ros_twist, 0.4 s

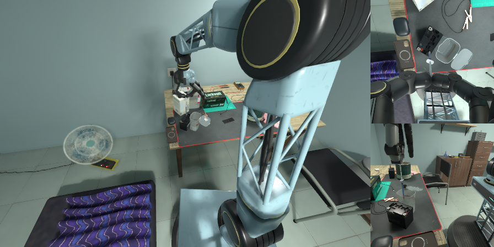R 642 222 1043, 1 -7 -100, 9 -99 8, 0, tips 0 -13 157, 30 108 169, 0 9 160, -30 108 169. Base. Head 2 48. Camera 19 206 1495, 67 2 -74, 3 -100 0

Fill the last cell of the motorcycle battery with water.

twist: {linear: {x: 0.001, y: 0.003, z: -0.069}, angular: {x: 0.02, y: 0.00, z: 0.01}}
gripper: {position: 0.000}
thumb: {thumb_x: 0.000, thumb_y: 0.000, thumb_z: 0.000}
index: {index_x: 0.000, index_y: 0.000, index_z: 0.000}
middle: {middle_x: 0.000, middle_y: 0.000, middle_z: 0.000}
ring: {ring_x: 0.000, ring_y: 0.000, ring_z: 0.000}
cmd_vel: {linear: {x: 0.000, y: 0.000}, angular: {z: 0.000}}
head: {pan: 0.00, tilt: 0.00}
